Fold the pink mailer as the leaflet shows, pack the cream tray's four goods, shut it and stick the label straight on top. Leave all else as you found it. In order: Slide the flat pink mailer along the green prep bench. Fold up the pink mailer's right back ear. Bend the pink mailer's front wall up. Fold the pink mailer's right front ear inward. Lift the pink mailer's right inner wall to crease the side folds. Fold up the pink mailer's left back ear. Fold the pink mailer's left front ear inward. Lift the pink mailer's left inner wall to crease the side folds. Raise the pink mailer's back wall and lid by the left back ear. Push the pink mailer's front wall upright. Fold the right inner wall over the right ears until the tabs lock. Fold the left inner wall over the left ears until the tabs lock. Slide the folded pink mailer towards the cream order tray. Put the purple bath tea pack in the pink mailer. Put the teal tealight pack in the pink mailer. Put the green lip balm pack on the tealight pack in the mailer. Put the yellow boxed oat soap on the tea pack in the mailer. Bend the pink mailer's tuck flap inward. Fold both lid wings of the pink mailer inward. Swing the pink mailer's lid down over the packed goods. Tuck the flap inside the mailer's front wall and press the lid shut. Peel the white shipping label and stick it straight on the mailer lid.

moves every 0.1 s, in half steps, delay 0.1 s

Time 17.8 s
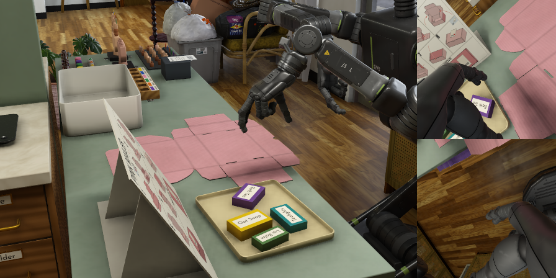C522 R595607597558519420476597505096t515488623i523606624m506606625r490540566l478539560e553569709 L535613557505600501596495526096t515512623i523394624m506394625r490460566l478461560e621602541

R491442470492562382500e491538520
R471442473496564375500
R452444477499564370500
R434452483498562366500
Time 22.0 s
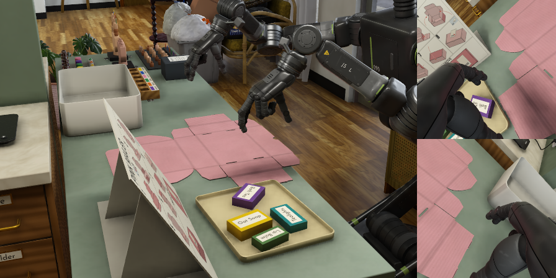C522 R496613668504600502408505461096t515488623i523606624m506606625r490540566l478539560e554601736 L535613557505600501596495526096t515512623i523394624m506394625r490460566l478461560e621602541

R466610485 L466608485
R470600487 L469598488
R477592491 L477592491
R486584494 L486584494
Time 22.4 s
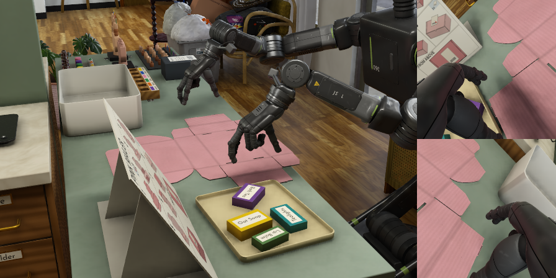C522 R489637665505600502408506461096t515488623i523606624m506606625r490540566l478539560e555612733 L527637554506600502596494526096t515512623i523394624m506394625r490460566l478461560e622612544

R493568498 L494566497
R499550501 L500550500
R503532503 L501532501
R504522501 L504520501
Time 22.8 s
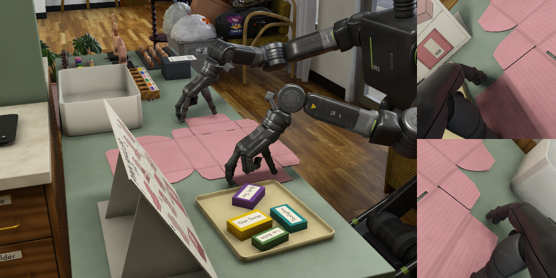C522 R488648665505600502408505461096t515488623i523606624m506606625r490540566l478539560e557617733 L527648554505600501596494526096t515512623i523394624m506394625r490460566l478461560e623616545

L504510501
hold
R501508501
hold
hold
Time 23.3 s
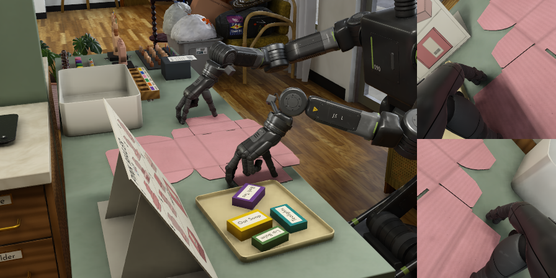C522 R488649665503600502408503461096t515488623i523606624m506607625r490540566l478539560e557618733 L527649554503600501596497526096t515512623i523394624m506394625r490460566l478461560e624618545

R514504506 L514504506
R524500510 L524500510m500500501
R528498515 L527500513
R527498516m501494502e505496523 L525498515m501505502
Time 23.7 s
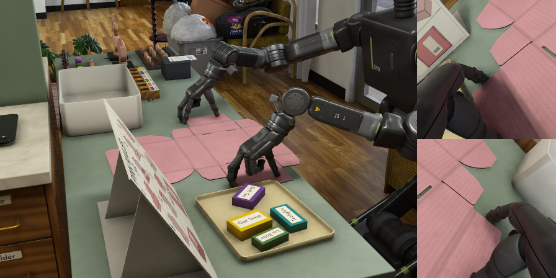C522 R491649666503600502408504461096t515488623i523606624m506610624r490540566l478539560e558619735 L529649555504600501596496526096t515512623i523394624m506389624r490460566l478461560e625618544

R531500520 L527498519501502496500m501506502
R538500527m500494502 L532500525m501506502
R548500535500502497500 L542502532501502499500m500505501e524500488
R556500540i501500500 L549502536501502499500i501500500m500506501
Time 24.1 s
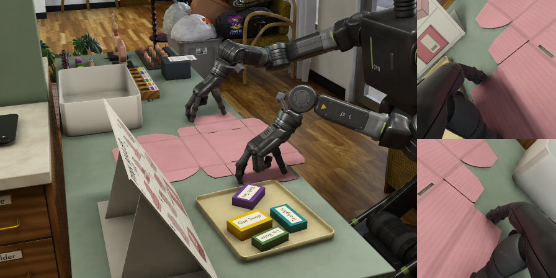C522 R498649671503600502408504462096t515488623i523606624m507607626r490540566l478539560e561619744 L535649559504600501597496525096t515512623i523394624m507392626r490460566l478461560e630619541

R560502542501504496500m500495501 L552502539501504496500
R560502542 L550502540
R553502538m499496500 L545502535i500501500
R545502532500502497500 L538502530501502499500
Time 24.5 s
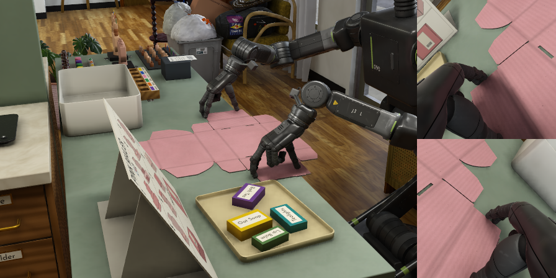C522 R508649678504600502407504463096t515488623i524606624m507606626r490540566l478539560e565620753 L544649566504600501597496524096t515512623i524394624m506393625r490460566l478461560e635619540

R534502523 L529502522
R524502516 L522502514501502496500
R514500509 L514502509
hold
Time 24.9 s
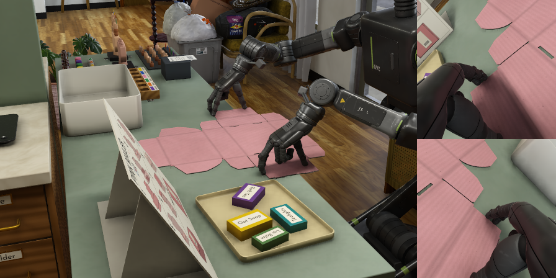C522 R514649682504600501407504464096t515488623i524606624m506606625r490540566l478539560e569620759 L549649570504600501597496523096t515512623i524395624m506394626r490460566l478461560e638619538

R503502503 Lm501504500
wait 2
R496482504499488501500t500505501i499490501m500493500 L494478497
R489466508497474506500t500511501i499485501m500488500 L487458493500504497500
R483458508496468510500t500511501i500486501m500488500 L490460498499516501500m500499500
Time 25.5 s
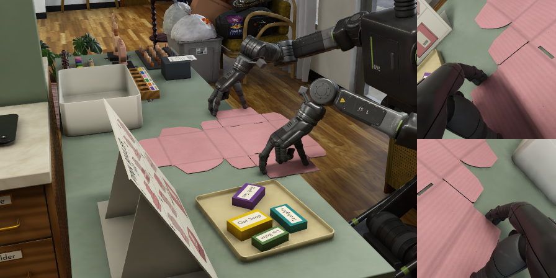C522 R514647683503600501409503458095t515491624i524600625m506601625r490540566l478539560e570619761 L548647569505600501597495522096t515512623i524395624m507397625r490460566l478461560e636618539

R484466507494468511500t500513500i500488500m500488500 L500480511497530503500m499497500
R486476503489470511500t500512500i500488500m500488500 L505490526496540504500m499497500
R484488501484472510500t500512500i500489500m500488500 L507492538496542504500
R482494498481474510500t500512500i500488500m500488500 L506494550496540504500m500499500
